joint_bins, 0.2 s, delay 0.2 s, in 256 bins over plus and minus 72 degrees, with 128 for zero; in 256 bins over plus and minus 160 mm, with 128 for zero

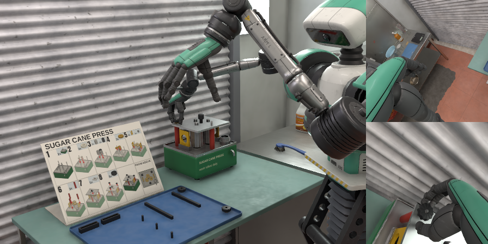R joints 12 97 -28 77 68 -54 61, 385 -719 227, -2 0 -100, 45 -89 -1, 32, tips 15 23 124, 24 70 126, 6 70 125, -9 41 57, -22 41 52. L joints 89 41 -44 95 62 -109 38, 503 207 527, 0 0 -100, -100 0 0, 96, tips 15 12 123, 21 -106 124, 4 -106 125, -13 -107 122, -28 -104 102. Torso joints 446. Base. Camera 689 1153 739, -17 -95 -26, -98 18 -4

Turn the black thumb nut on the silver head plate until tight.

140 124 120 118 159 128 73 85 128 128 128 128 128 128 128 128 128 128 128 128 128 128 128 128 128 128 128 128 128 128 255 128 128 128 128 128 128 128 128 128 128 128 128 128 128 128 128 128 128 128
